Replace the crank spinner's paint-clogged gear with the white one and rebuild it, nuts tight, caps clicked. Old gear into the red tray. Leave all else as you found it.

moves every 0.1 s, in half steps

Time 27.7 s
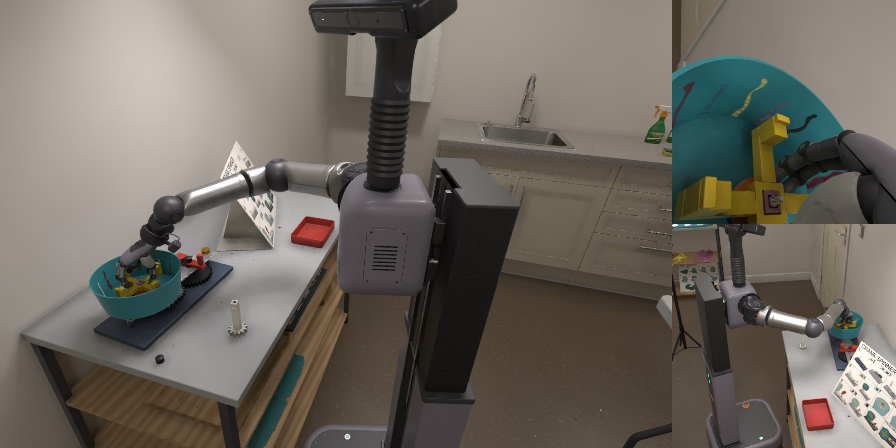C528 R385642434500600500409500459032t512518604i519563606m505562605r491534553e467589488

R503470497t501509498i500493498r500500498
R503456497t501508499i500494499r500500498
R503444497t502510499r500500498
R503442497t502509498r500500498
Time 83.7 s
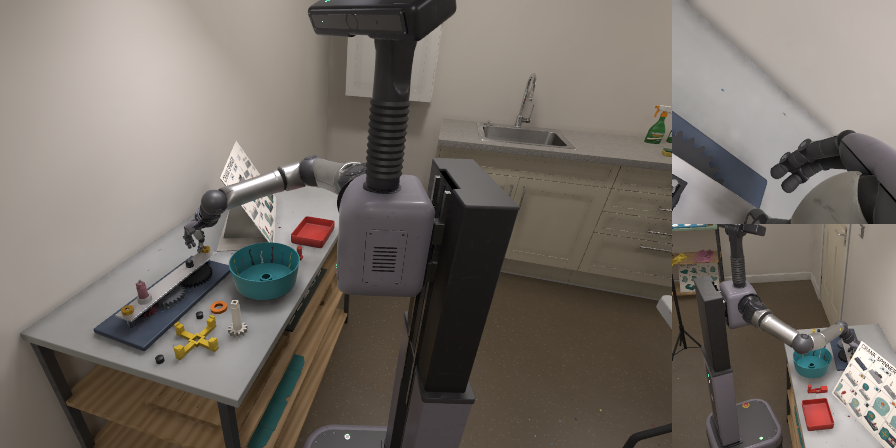C528 R401651491499600500418500558032t519522603i520567606m505566605r492534555e489592506

R534502533t499486502
R516502546t495488501
R491500545t491493501
R471500535t490500500
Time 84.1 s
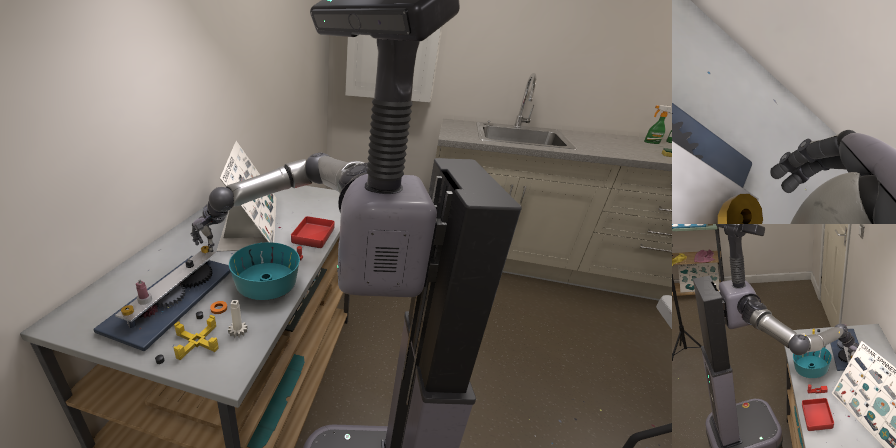C528 R404651497500600500419500558051t515503604i520567606m505566605r492534555e493591508

R456498508500500500500t493506500
R456500481t497507500
R470498460t500507500
R492498450t504504501
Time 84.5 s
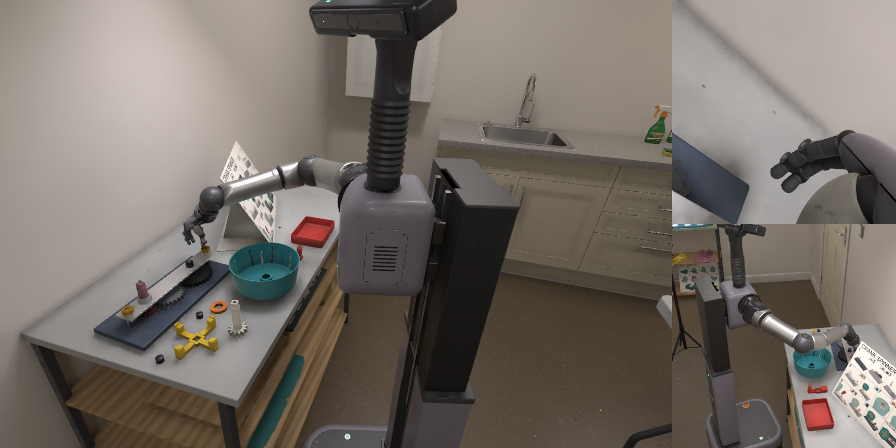C528 R397651496500600500419500558038t507516604i520567606m505566605r492534555e488592506

R516498453t506499501
R538500461t506495501e520502510
R554502478t503491501e536498519
R560502493t499491500e542498521
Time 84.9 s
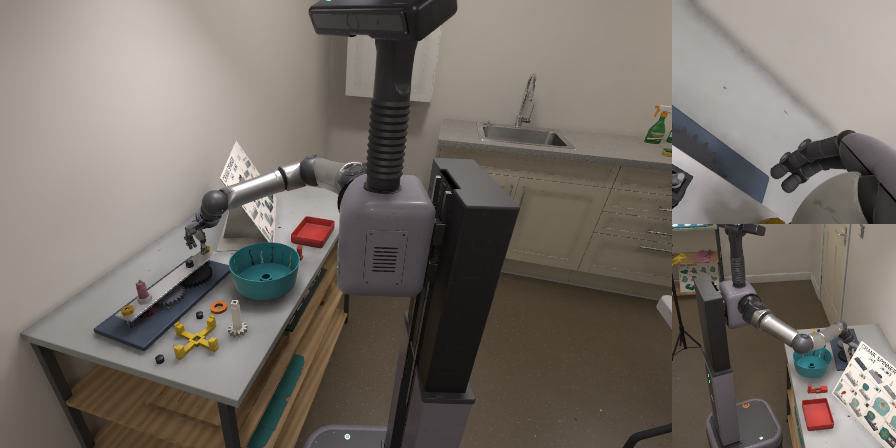C528 R403651490500600500419500558041t515513605i520567606m505566605r492534555e490592507

R544498500
R523498499t498498500
Rt498501500
Rt499505500i500495500m500496500
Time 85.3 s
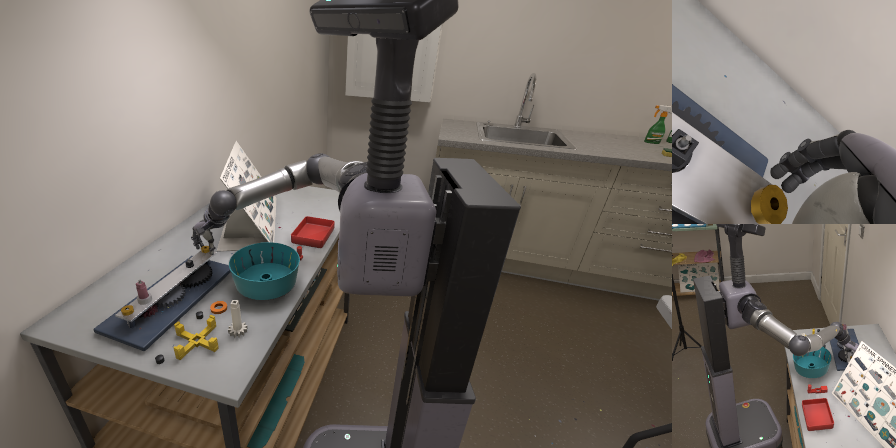C528 R407651490500600500419500558044t513510605i520567606m505566605r492534555e494591509

Rt499506500
Rt500505500i500494500m500496500
Rt500505500i500494500m500496500
Rt500504500i500494500m500496501
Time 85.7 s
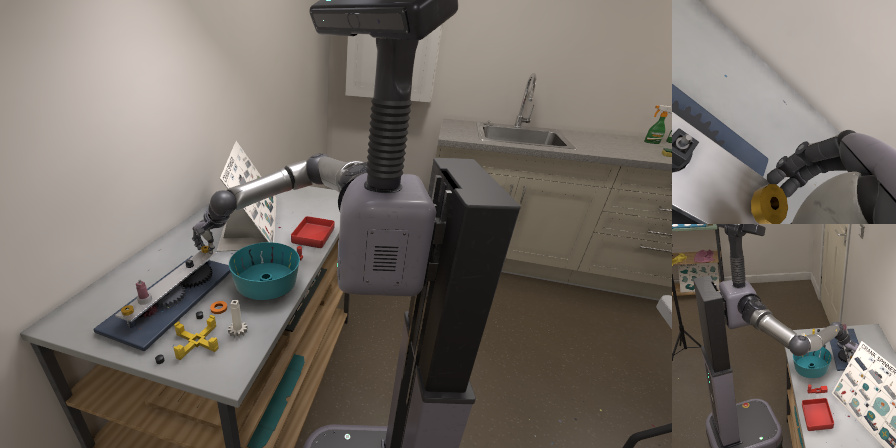C528 R407651490500600500419500558031t513516605i520559606m505561605r492534555e494591509

Rt500504500i500494500m501496501
Rt500504500i500493500m501495500
Rt500505500i500493500m500494500
Rt500505500i500497500m500494500
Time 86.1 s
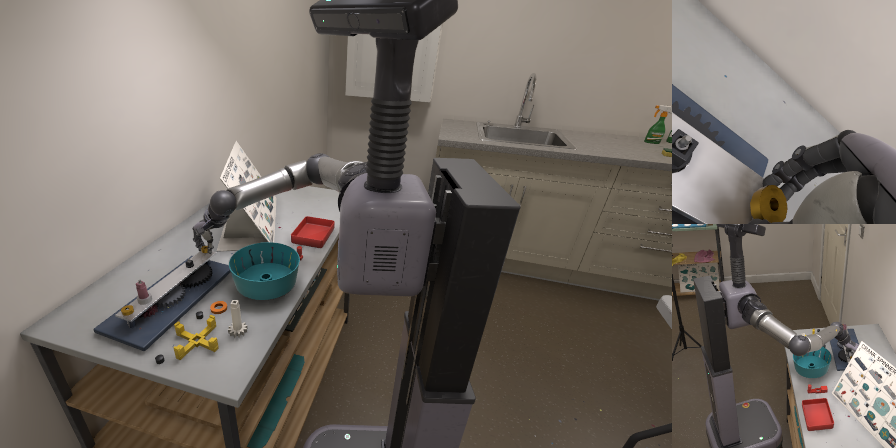C528 R407651490500600500419500558022t513520605i521554606m505555606r492534555e494591509

Rt500500499i500499499m500494500
Rt500505499i499494499m500498499
Rt501513497i498490497m500495497r500500498
Rt501516496i498489497m499494496
